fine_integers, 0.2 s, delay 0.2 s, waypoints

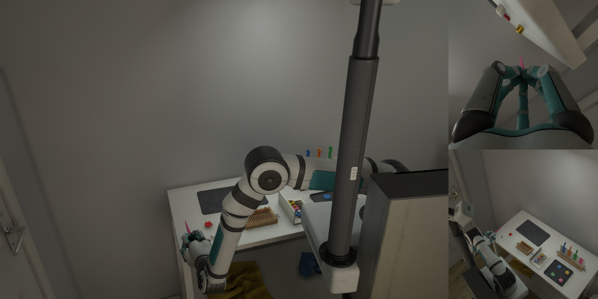R 295 575 867, 95 27 -14, -24 95 22, 10, tips 0 -15 145, 8 -3 142, 7 10 144, -7 10 143, -10 -3 143. Base. Camera -689 489 1733, 89 -4 -46, -7 -100 -4
29499,57507,86729,-459,17279,3698,1038,0,-1527,14514,849,-266,14186,660,1015,14390,-707,994,14329,-951,-321,14280,0,0,0

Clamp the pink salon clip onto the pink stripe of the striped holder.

29754,56929,86969,-460,17276,3697,0,0,377,13309,-852,136,12886,-539,-735,12941,443,-704,12980,899,79,12931,-2,-47,-3
